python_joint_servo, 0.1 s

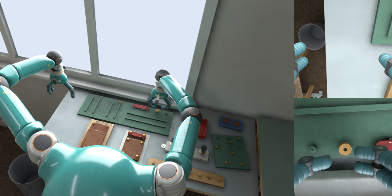R joints 110 36 -73 54 88 -89 -48, 653 -102 48, 0 -1 -100, 1 100 -1, 29, tips 0 -24 130, 12 22 131, -12 22 131. L joints 126 91 -100 93 -74 81 -65, 527 405 130, 0 1 -100, -1 -100 -1, 106, tips 0 62 145, 12 -61 147, -12 -61 147. Torso joints 370. Base. Camera -372 -207 1158, 69 12 -71, 23 -97 7
right.servo_j([1.924, 0.633, -1.272, 0.940, 1.528, -1.547, -0.841])
right.gripper.move(0.029)
right.move_thumb(0.000, -0.024, 0.130)
right.move_index(0.012, 0.022, 0.131)
right.move_middle(-0.012, 0.022, 0.131)
left.servo_j([2.191, 1.592, -1.752, 1.621, -1.299, 1.420, -1.139])
left.gripper.move(0.106)
left.move_thumb(0.000, 0.062, 0.145)
left.move_index(0.012, -0.061, 0.147)
left.move_middle(-0.012, -0.061, 0.147)
torso.move(0.370)
base.move(0.000, 0.000, 0.000)

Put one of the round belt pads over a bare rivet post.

right.servo_j([1.912, 0.626, -1.274, 0.936, 1.522, -1.535, -0.841])
right.gripper.move(0.028)
left.servo_j([2.191, 1.592, -1.753, 1.622, -1.300, 1.419, -1.137])
